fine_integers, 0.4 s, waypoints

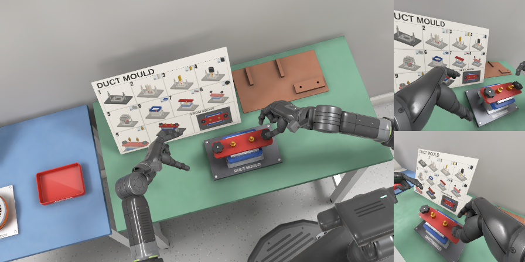R 435 -81 163, 7 56 -83, 99 -10 2, 16, tips 15 25 124, 15 69 125, 7 43 71, -10 41 61, -22 40 56. L 531 165 141, -26 -70 -67, -94 34 0, 96, tips 15 11 123, 24 -102 125, 6 -105 125, -10 -40 66, -21 -39 59. Base. Camera 27 275 1641, 33 -11 -94, -56 -82 -10
43541,-8138,16280,-19856,-18118,-6327,1587,1506,2525,12381,1500,6902,12504,659,4323,7063,-1003,4066,6091,-2172,3951,5600,53137,16490,14094,13681,-19549,6050,9600,1495,1093,12342,2378,-10241,12543,601,-10522,12511,-977,-4014,6597,-2092,-3890,5949,0,0,0

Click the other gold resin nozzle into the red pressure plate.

41361,-17376,18914,-17486,-17346,-7613,1601,1512,2493,12384,1500,6875,12487,659,4316,7253,-1001,4056,6356,-2137,3977,5862,53023,16265,14180,13703,-19575,6027,9551,1500,1050,12409,2317,-10376,12463,599,-10525,12507,-983,-4010,6560,-2060,-3894,5952,0,19,3
